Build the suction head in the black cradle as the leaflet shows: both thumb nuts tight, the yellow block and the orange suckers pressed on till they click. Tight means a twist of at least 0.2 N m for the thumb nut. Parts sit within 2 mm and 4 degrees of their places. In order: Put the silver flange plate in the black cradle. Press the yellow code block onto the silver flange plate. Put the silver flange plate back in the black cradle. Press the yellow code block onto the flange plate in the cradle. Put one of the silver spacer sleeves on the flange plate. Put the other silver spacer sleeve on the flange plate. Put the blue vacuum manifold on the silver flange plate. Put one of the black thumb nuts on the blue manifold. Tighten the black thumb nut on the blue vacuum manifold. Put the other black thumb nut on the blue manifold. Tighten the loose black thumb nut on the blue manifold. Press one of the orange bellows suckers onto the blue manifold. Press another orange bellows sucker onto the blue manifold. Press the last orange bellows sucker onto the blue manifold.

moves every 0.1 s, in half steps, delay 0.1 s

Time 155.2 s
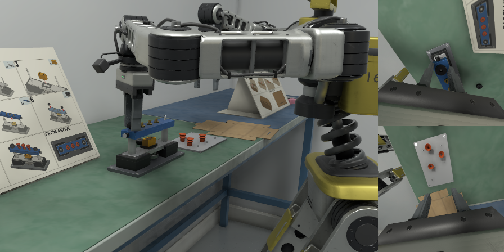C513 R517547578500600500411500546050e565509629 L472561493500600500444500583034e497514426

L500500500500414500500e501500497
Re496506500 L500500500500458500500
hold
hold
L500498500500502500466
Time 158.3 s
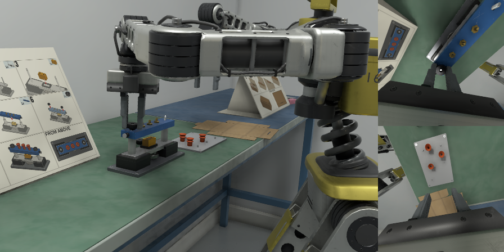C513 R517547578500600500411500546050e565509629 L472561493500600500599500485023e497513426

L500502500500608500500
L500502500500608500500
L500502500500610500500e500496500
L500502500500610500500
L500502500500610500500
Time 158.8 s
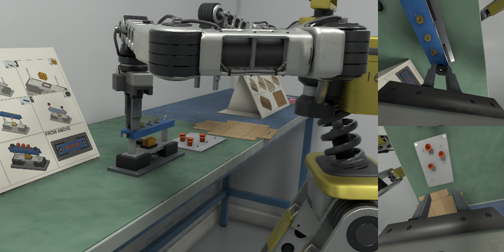C513 R517547578500600500411500546050e565509629 L472561493500600500539500408023e497513426

L500502500500610500500
L500502500500610500500
L500500500500610500500e499492498
L500500500500610500500
L500500500500602500500
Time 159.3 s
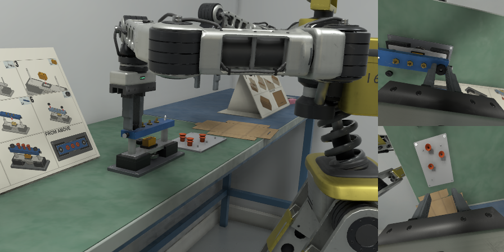C513 R517548578500600500411500546050e565510629 L472561493500600500441500419023e497512426

L500500500500564500500
L500500500500524500500
hold
hold
L500500500500500500514
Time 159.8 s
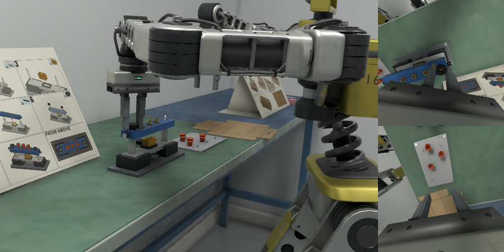C513 R517547578500600500411500546050e565510629 L472561493500600500414500448023e497512426

L500500500500500500511
hold
hold
L500500500500492500500
L500502500500454500500
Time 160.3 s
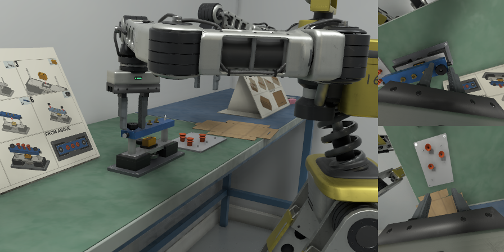C513 R517547578500600500411500546050e565510629 L472561493500600500415500448034e497512426

L500502500500414500500
L500502500500394500500e500496500
L500500500500390500500
L500500500500390500500
L500502500500390500500
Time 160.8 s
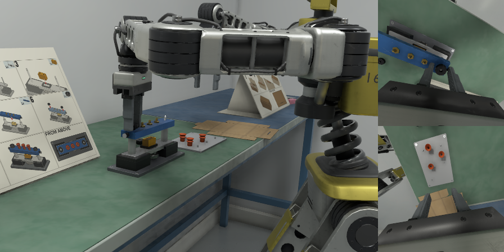C513 R517547578500600500411500546050e565509629 L472561493500600500482500402034e497512426

L500500500498390501500
L500498500500390500500e499496503
L500498500500390500500
L500500500500390500500
L501502502500392500500
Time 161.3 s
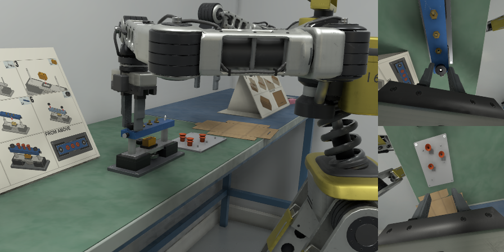C513 R517547578500600500411500546050e565509629 L472561493500600500576500434034e497513426

L500500500500392500500e499498503
L500500500500390500500
L500500500500390500500
L500500500500390500500
L500500500500390500500e499500503
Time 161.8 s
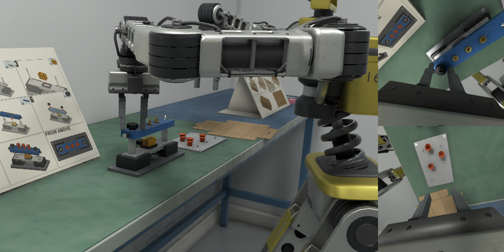C513 R517547578500600500411500546050e565509629 L472561493500600500598500521034e497513426

L500500500500390500500
L500500500500390500500
L500500500500392500500
L500500500500392500500e500500500
L500500500500390500500
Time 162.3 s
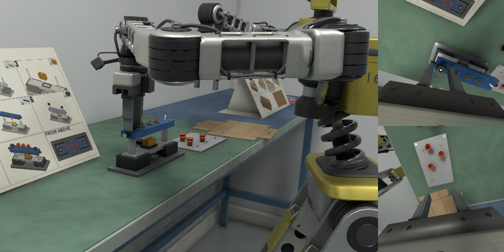C513 R517547578500600500411500546050e565509629 L472561493500600500523500597034e497514426

L500500500500390500500
L500500500500390500500e501500497
L500500500500390500500
L500500500500390500500
L500500500500398500500
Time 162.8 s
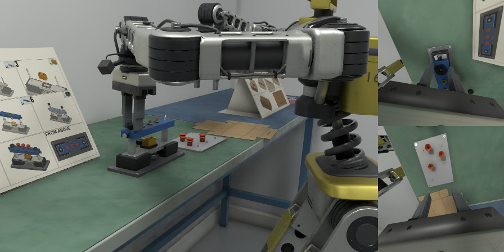C513 R517547578500600500411500546050e565509629 L472561493500600500428500570034e497514426

L500500500501436502500
hold
hold
L500500500500500500466
hold
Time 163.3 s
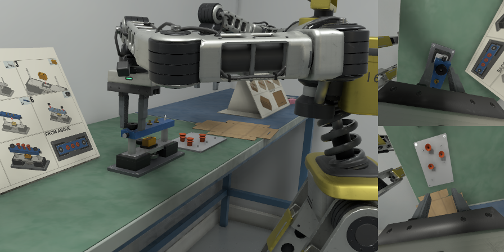C513 R517547578500600500411500546050e565509629 L472561493499600500407500538033e497516426

hold
hold
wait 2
L500500500500546500500e499490498
L500500500500592500500
L500500500500608500500
